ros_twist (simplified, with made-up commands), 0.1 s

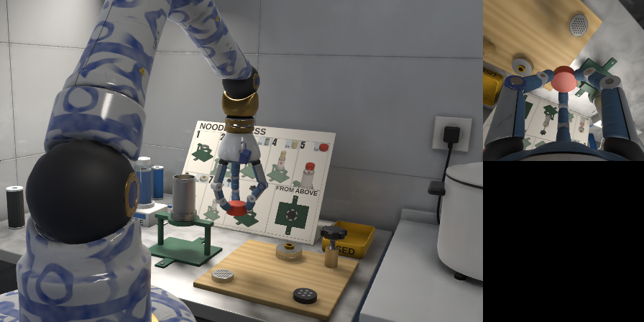R 550 34 928, 0 0 -100, -2 100 0, 36, tips 0 -25 146, 23 13 146, -23 13 146. Base. Camera -317 -340 1202, 90 38 -19, 40 -92 4

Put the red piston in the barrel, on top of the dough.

twist: {linear: {x: 0.032, y: 0.182, z: 0.178}, angular: {x: 0.00, y: 0.04, z: 0.54}}
gripper: {position: 0.021}
thumb: {thumb_x: 0.000, thumb_y: 0.000, thumb_z: 0.000}
index: {index_x: 0.000, index_y: 0.000, index_z: 0.000}
middle: {middle_x: 0.000, middle_y: 0.000, middle_z: 0.000}
cmd_vel: {linear: {x: 0.000, y: 0.000}, angular: {z: 0.00}}
